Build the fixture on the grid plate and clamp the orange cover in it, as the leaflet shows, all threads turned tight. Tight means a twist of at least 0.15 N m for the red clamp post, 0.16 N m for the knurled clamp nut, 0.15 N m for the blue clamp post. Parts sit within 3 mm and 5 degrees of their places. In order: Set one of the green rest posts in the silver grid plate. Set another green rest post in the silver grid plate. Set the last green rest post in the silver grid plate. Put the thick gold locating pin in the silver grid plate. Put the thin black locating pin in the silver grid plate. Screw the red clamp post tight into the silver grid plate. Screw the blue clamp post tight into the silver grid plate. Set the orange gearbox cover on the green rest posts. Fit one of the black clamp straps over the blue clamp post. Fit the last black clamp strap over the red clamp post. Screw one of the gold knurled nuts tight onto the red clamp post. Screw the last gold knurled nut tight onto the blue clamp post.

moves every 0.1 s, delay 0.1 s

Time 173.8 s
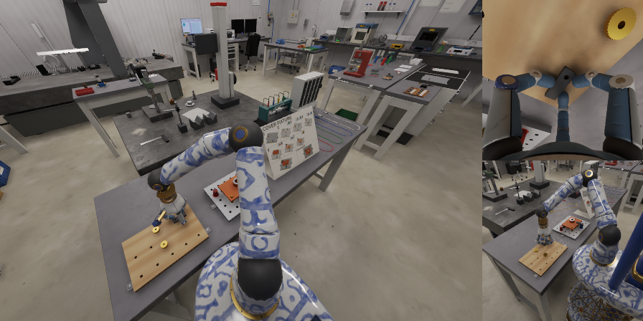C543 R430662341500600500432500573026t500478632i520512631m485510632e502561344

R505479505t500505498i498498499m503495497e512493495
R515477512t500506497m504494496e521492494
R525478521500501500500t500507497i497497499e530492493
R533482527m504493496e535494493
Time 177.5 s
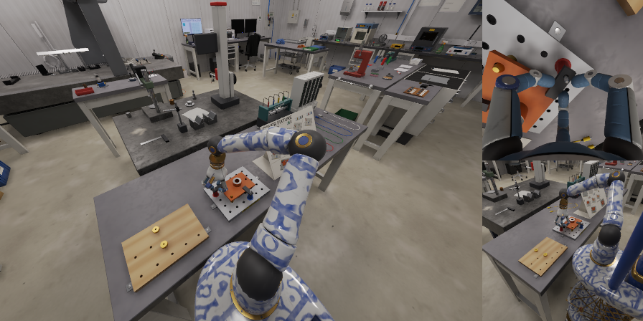C543 R470654375491599496430496571025t500478633i520512631m486510632e544565339

Rt500498499i503501500m497501500
Rt500497500i503502500m497501500
Rt500495500i504502501m492503501
Rt500496500
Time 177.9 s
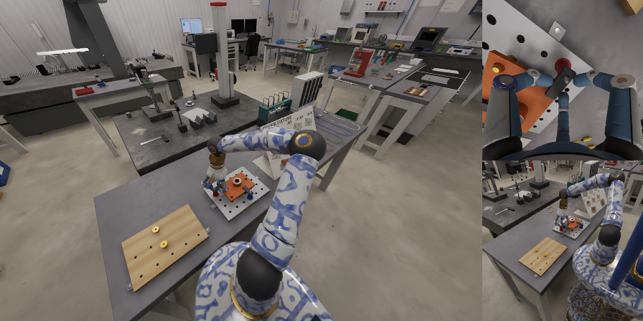C543 R470654375491599496430496571032t500475633i523513631m483511632e543565339

Ri501500501
Rm497501500
hold
hold
R500495500m499500500
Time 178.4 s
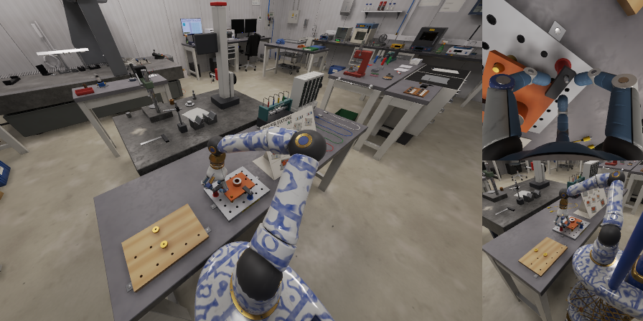C543 R470654375491599496430496571040t500472633i524514633m477514633e543565339

R500485500e503497496
R500474500e503494493
R500467500e502490490
R500472500
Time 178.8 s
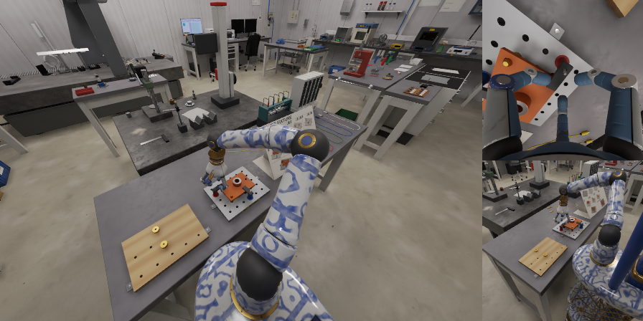C543 R470646375490599496430496571040t500472633i524514633m476514633e544563337

R500485500
hold
hold
hold
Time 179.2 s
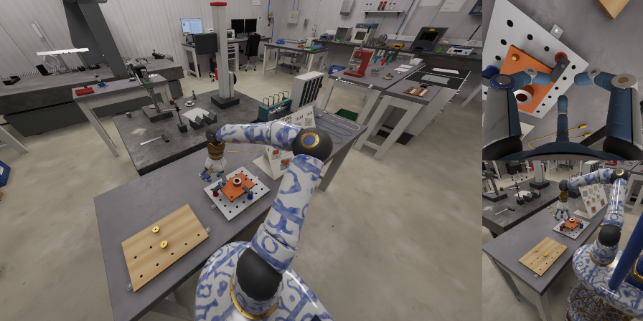C543 R470640374490599496430496571040t500472633i524514633m476514633e544561335

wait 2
Rt500494506i506503506m494503506
Rt500480513i520512514m480512514
Rt500459515i532519515m468519515
Rt500456509i536521509m463521509
Rt500467501i526515502m474515502
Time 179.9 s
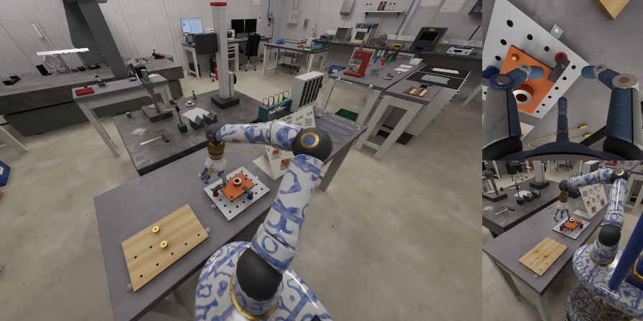C543 R470641375490599496430496571065t500459642i535520643m465520643e544561335

Rt500483498i517510498m483510498
Rt500494498
Rt500498499
R499498500t500505499i499499499m501499499
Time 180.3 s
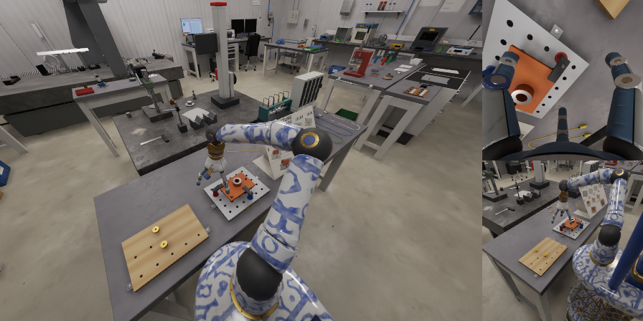C543 R470641375490599496430496571142t500418647i569540647m431540647e544561335

R498492498500499500500t500511500i493496500m507496500
R495486496500498500500t500514500i490494500m509494500
R489487491500496500500t500511500i490494500m509495500
R482492485500493500500t500507500i491495500m509495500
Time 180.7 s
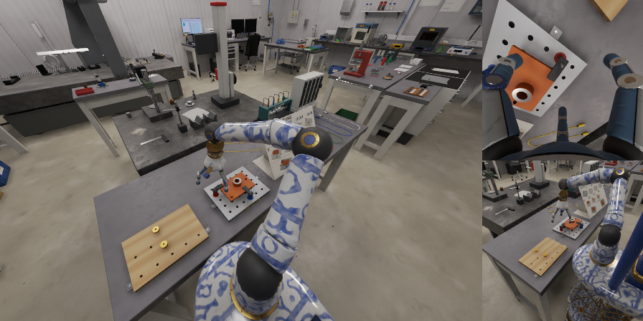C543 R469638374491599496429496570130t500429647i564537647m436537647e544560334

R478498482500490499500t500504500i491495500m509495500e488499506
R477502481500488499500t500504500i491495500m509495500e487502509
R476504481501485499500t500505500i491495500m509495500e485503510
R476505480501483499500t500506500i491495500m509495500e484503510
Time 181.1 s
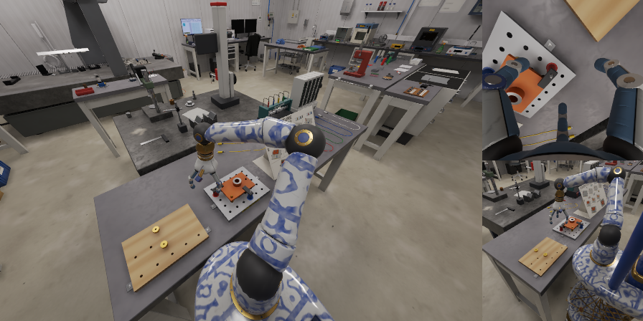C543 R461636367492600495420496560108t500437647i553530647m447531647e539559336

R476505480501481499500t500507500i491494500m509495500e483504511
R477505481500480499500t500508500i490494500m509495500
R477504481500480500500t500508500i490494500m510494500
R476504480501480500500t500508500i490494500m510494500
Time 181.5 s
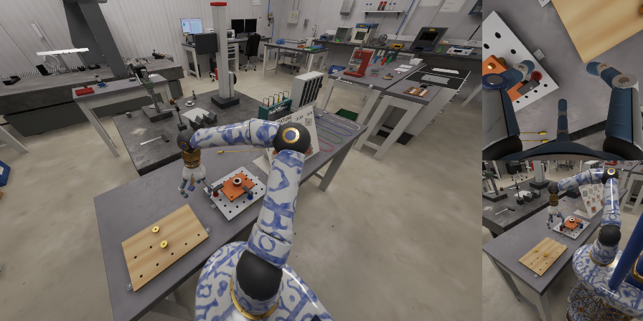C543 R451638359495600495407498537086t500445647i542524647m457525647e531560341

R476504480501480500500t500508500i489494500m511494500
R476505480501480499500t500510500i495497500m510495500e477507511
R477505481501480500500t500512499i495497499m505497499e477508511
R476504481502480500500t500512499i497498499m504498499e476507509
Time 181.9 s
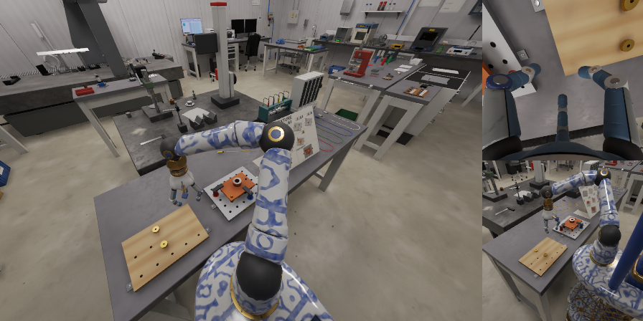C543 R441640351498600495400498508062t500455647i531518647m469518647e522562345

R476504480502481500500t500503499i493496498m506496498
R476505480501480500500t500512497i480489493m519489493
R477505481501480500500t500503500i500500501m500500501
R477504481501481500500t500508499i493496498m507496498
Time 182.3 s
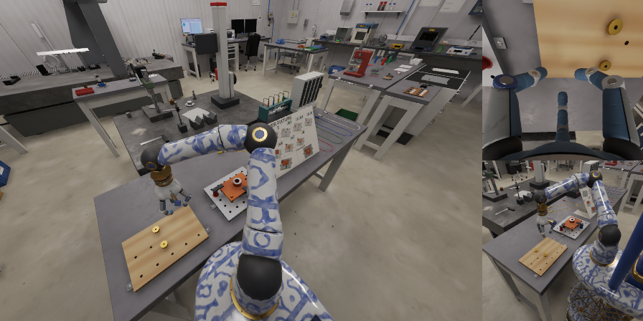C543 R430642342500600497402499479043t500465646i523513645m477513645e511565348

R476504480501481500500t500498502i510506503m490506503e473508503
R476504480501483501500e474509503
R477506481501485501500e474508501
R478507481501488501500e474507500
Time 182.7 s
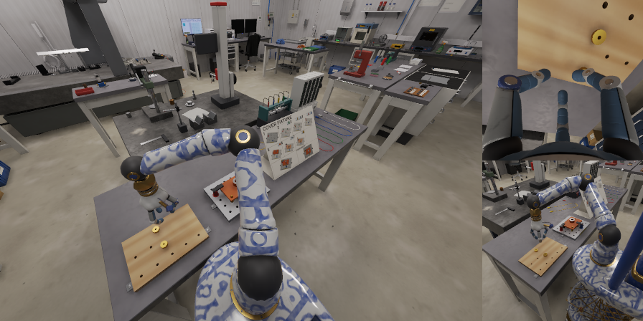C543 R422644335501600498410500456038t500470646i522513645m478513645e500568349

R481511484501491501500
R485514488501493500500
R491517492500495500500
R496516496
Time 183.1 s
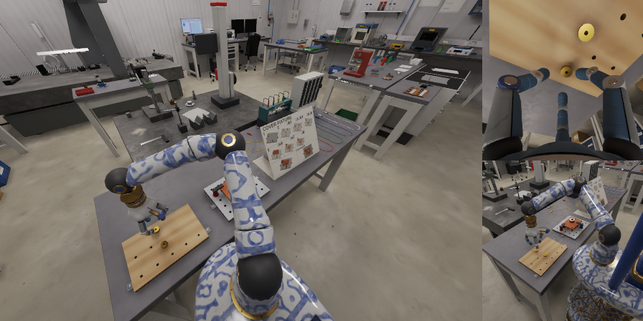C543 R413648328500600500418500442048t500468647i528516646m473516646e489571349

R499510499
hold
hold
hold
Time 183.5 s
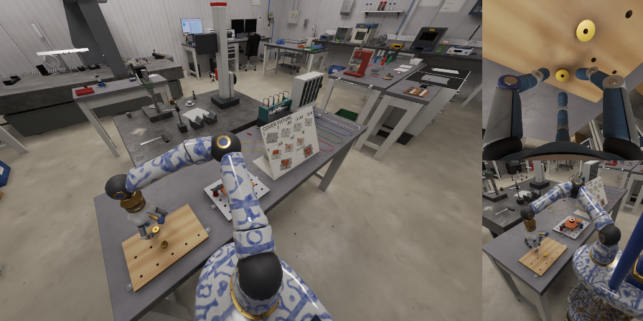C543 R411654327501600500420500440048t500468647i528516646m473516646e487573350

R501506500t500503500i498499500m502499500
R501513500t500509500i493496500m507496500
R501515500t500512500i490494500m510494500
R501512500t500512500i490494500m510494500e499508504
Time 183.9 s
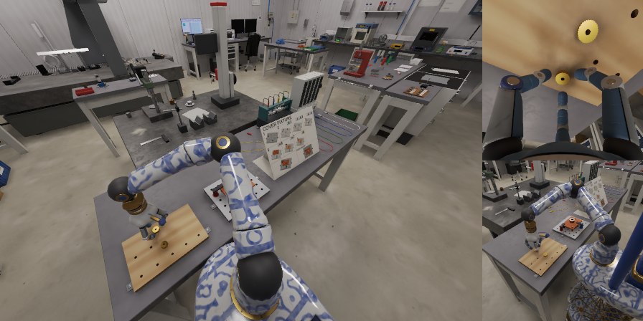C543 R411657327500600500420500440039t500473647i524514646m476514646e487574350

R500507500t500505500i495497500m504497500
Rt500504500i496498500m504497500
Rt500504498i496498498m504498498
Rt500511495i488493494m513493494
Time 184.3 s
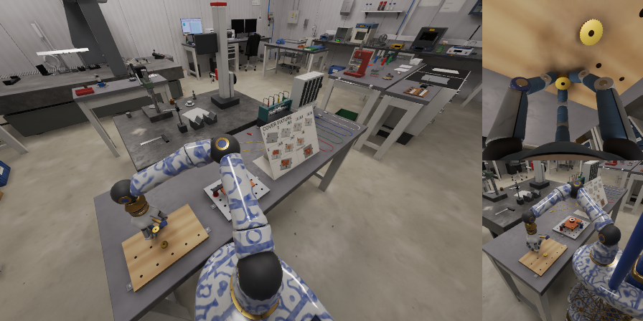C543 R411660327500600500420500440023t500481647i517510647m482510647e486576351

Rt500516492i480488488m520489488
Rt500516492m520488488
hold
R501497500
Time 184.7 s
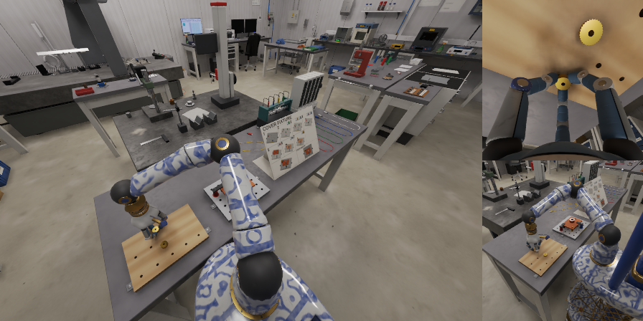C543 R411660327500600500420500440019t500483646i516509646m484509646e486576351

R504486503500498500500
R509474507500494500500i481489488
R521472516500484501500
R533478525500472500500e542500509
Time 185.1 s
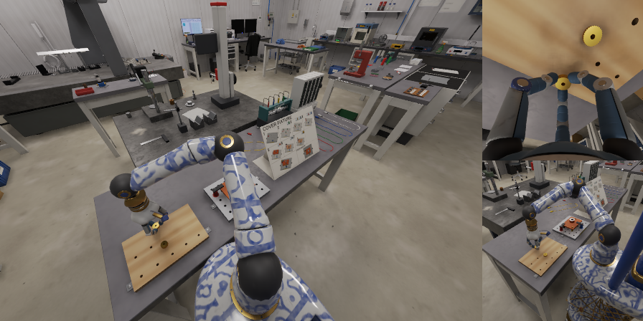C543 R414652329500600500424500435019t500483646i516509645m484509646e490573350

R540485532500460500500e548510512
R542488534501451500500e549516512
R542490533501448500500e550518510
R543490533501447500500t500516492m520489488e547520507
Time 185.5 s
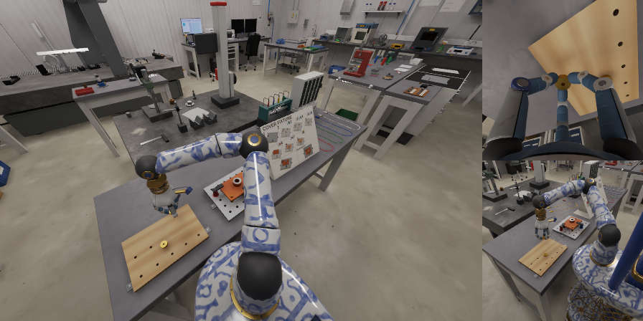C543 R431646342499600500474500403019t500483646i515509645m484509646e509576354

R543490534501447499500e545519503
R542490534501448499500e542521501
R542491533501448500500e539523499
R542491533501448500500
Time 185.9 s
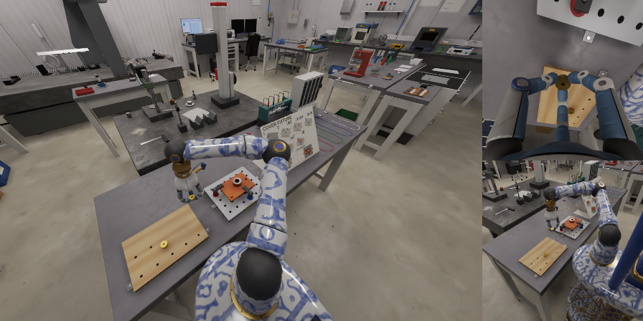C543 R448642356499600500547500412019t500483646i515509645m484509646e528584356

R542492533501451499500
R539496531501457499500
R528507523500470499500e519519497
R516515513500483499500e513518499
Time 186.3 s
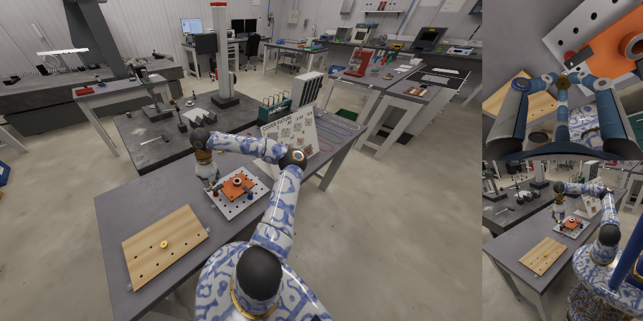C543 R465640368499600500591501459019t500483646i515509645m484509646e543592354

R506513505e506511500
R502505501501498500500
hold
hold
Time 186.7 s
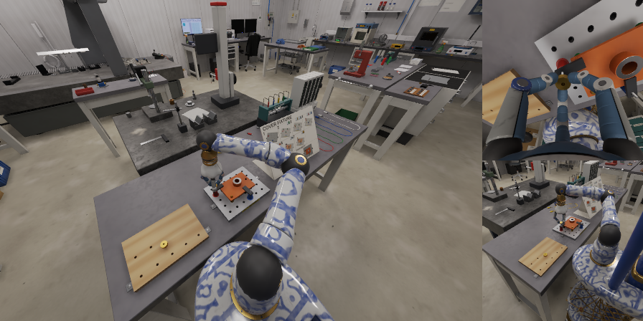C543 R468644370500600500595500468019t500483646i515509645m484509646e547597353

R498501501501500499500
R498503501
R498506501501500499500
R500508500
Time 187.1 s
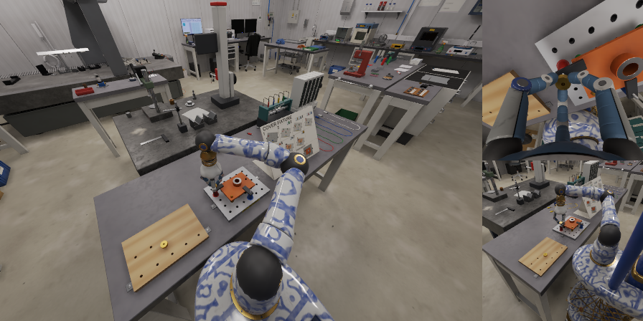C543 R468645371501600501595500468019t500483646i515509645m484509646e546597354

R500507500
R500506500
R500503500500503500500
R500502500500507500500
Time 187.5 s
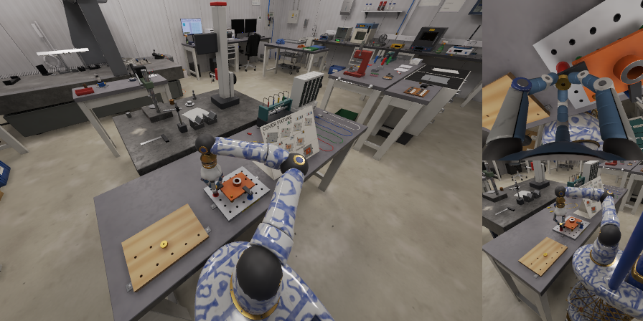C543 R468647371501600501595499468019t500484646i515509645m484509646e546598354

R500502500500516500500
R500501500500526500500e501497499
R500501500500539500500
R500502500500551501500e501491497
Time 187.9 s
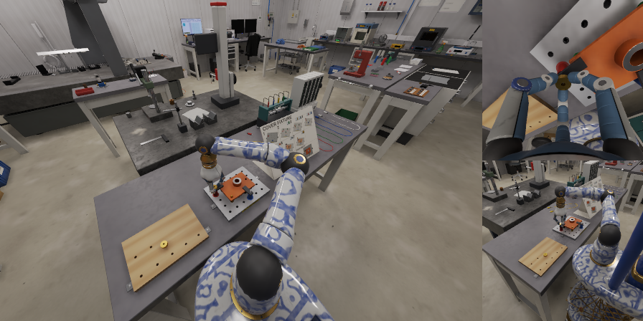C543 R468647371501600501582500443019t500484646i516509645m485510645e546597353

R500502500500557501500
R500502500500558500500t500516491i480489488m519487488e500486496
R499502500500558500500
R499502500500557501500t500517491i478489488e500485495
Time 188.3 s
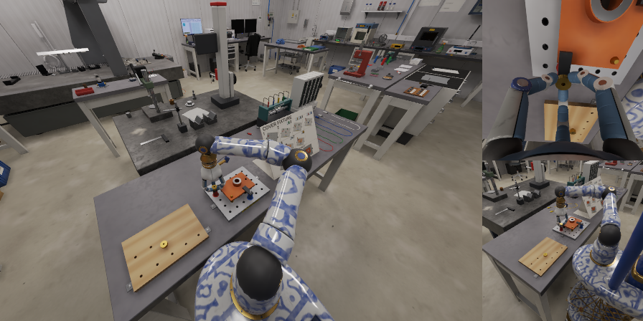C543 R468647371501600501516501401019t500484646i516508645m485510645e546591352

R500501499500557501500t500518490i477488486m521486486e500487495
R499502499500557501500t500519490i475488485m522485485
R499502499500558500500t500519489e498485495
R499502499500558501500t500520489
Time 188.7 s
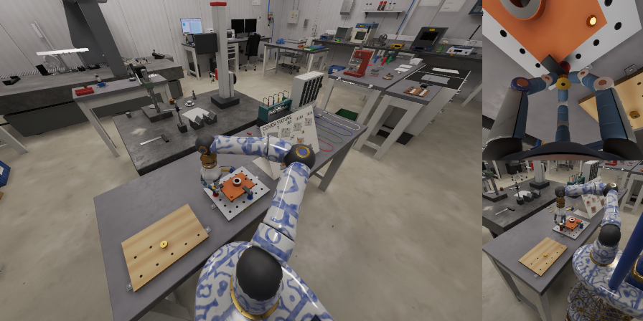C543 R468647371501600502440502420019t500483646i516508645m485509645e546585349

R499502500500558501500
R499502500500559501500e495482493
R498502500500558501500
R499502500500558501500e494482492
